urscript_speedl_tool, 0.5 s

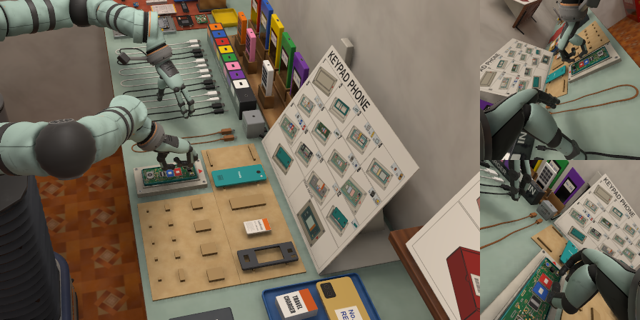R -108 885 947, 4 100 1, 98 -4 20, 7, tips 15 25 90, 15 54 92, 6 36 62. L -137 852 1145, 0 100 0, -76 0 66, 81, tips 13 10 103, 18 -89 104, 3 -90 105. Base. Camera 922, 2 67 74, 100 -4 0

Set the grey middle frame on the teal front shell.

speedl(in_tool([-0.021, 0.011, -0.010, 0.02, 0.00, 0.20]), a=5) # right
rq_move(214) # right
set_thumb([-0.001, -0.012, 0.001]) # right
set_index([0.000, 0.011, -0.001]) # right
set_middle([0.000, 0.000, 0.000]) # right
speedl(in_tool([0.000, 0.000, 0.000, 0.00, 0.00, 0.00]), a=5) # left
rq_move(0) # left
set_thumb([0.000, 0.000, 0.000]) # left
set_index([0.000, 0.000, 0.000]) # left
set_middle([0.000, 0.000, 0.000]) # left
set_base([0.000, 0.000, 0.000])
